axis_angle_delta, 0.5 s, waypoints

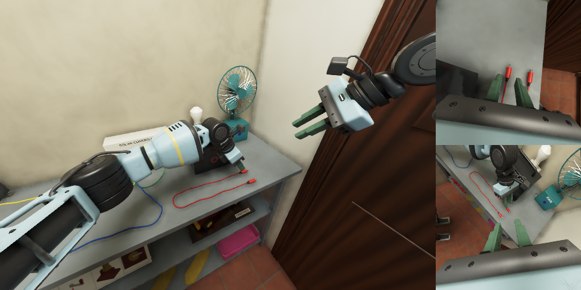R 578 -159 1124, 36 54 -77, 90 3 44, 28. L 674 -20 905, 26 -43 -86, -86 -51 -1, 28. Base. Camera 215 11 1294, 83 10 -54, 12 -99 0

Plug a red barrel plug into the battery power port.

right position: 0.0 0.0 0.0
left position: 1.0 -1.7 -4.0; rotation: -0.05 0.03 -1.00 0.5
base: 0.0 0.0 0.0
